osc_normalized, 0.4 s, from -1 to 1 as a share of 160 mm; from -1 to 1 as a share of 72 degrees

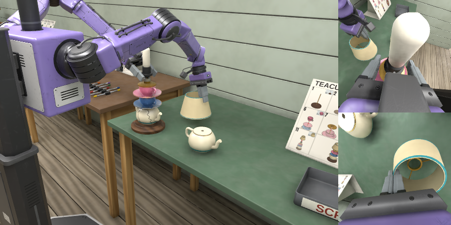R 620 -336 130, -5 -29 -96, 15 94 -29, 5. L 448 -148 252, -1 -82 -57, -100 1 0, 75. Base. Camera -458 -942 594, 74 55 -40, 60 -80 0

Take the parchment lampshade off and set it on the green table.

[-0.002, 0.000, -0.214, 0.000, 0.000, 0.000, 1.00, 0.000, 0.000, 0.000, 0.000, 0.000, 0.000, -0.60, 0.000, 0.000, 0.000]
